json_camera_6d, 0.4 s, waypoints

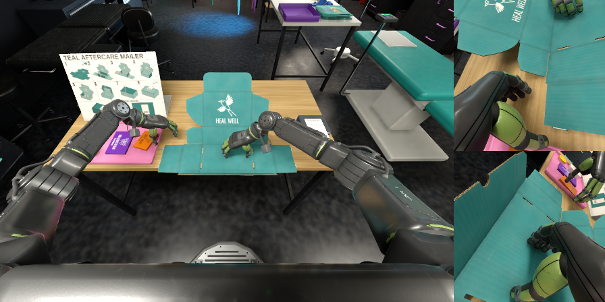R 44 19 741, -1 58 82, -100 -3 1, 76, tips 15 1 125, 21 92 125, 4 93 125, -13 93 122, -28 95 107. L -272 -57 756, 0 58 81, -84 44 -31, 75, tips 16 -2 125, 21 -92 126, 4 -92 125, -13 -93 122, -28 -94 107. Base. Head 0 54. Camera 1430, 0 -58 -81
{"right": {"position": [0.044, 0.019, 0.741], "rotation": [-0.028, 0.815, -0.579, -1.000, -0.028, 0.010], "gripper": 0.076, "thumb": [0.015, 0.001, 0.125], "index": [0.021, 0.092, 0.125], "middle": [0.004, 0.093, 0.125], "ring": [-0.013, 0.093, 0.122], "little": [-0.028, 0.095, 0.107]}, "left": {"position": [-0.272, -0.057, 0.756], "rotation": [0.543, 0.684, -0.487, -0.840, 0.442, -0.315], "gripper": 0.075, "thumb": [0.016, -0.002, 0.125], "index": [0.021, -0.092, 0.126], "middle": [0.004, -0.092, 0.125], "ring": [-0.013, -0.093, 0.122], "little": [-0.028, -0.094, 0.107]}, "base": [0.000, 0.000, 0.000], "head": [-0.001, 0.948]}

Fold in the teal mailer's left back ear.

{"right": {"position": [0.044, 0.018, 0.743], "rotation": [-0.028, 0.814, -0.580, -1.000, -0.028, 0.009], "gripper": 0.078, "thumb": [0.014, 0.001, 0.125], "index": [0.021, 0.093, 0.125], "middle": [0.002, 0.096, 0.127], "ring": [-0.013, 0.093, 0.122], "little": [-0.028, 0.094, 0.108]}, "left": {"position": [-0.271, -0.057, 0.758], "rotation": [0.544, 0.683, -0.487, -0.839, 0.444, -0.316], "gripper": 0.076, "thumb": [0.015, -0.001, 0.124], "index": [0.021, -0.092, 0.126], "middle": [0.004, -0.092, 0.125], "ring": [-0.013, -0.093, 0.122], "little": [-0.027, -0.094, 0.108]}, "base": [0.000, 0.000, 0.000], "head": [0.000, 0.948]}
